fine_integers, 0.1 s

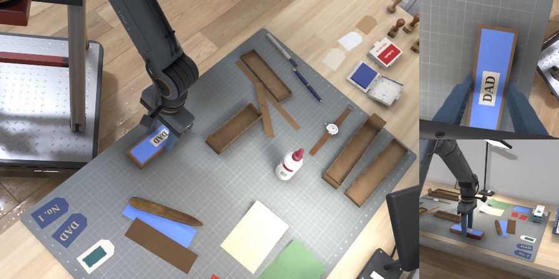R 479 432 24, 1 0 -100, -71 -70 -1, 54. Camera 1054 299 1098, -46 21 -86, 6 98 21
47853,43226,2410,-28925,12142,-99,5385

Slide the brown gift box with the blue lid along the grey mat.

44612,46692,2393,-28891,12121,-23,4896
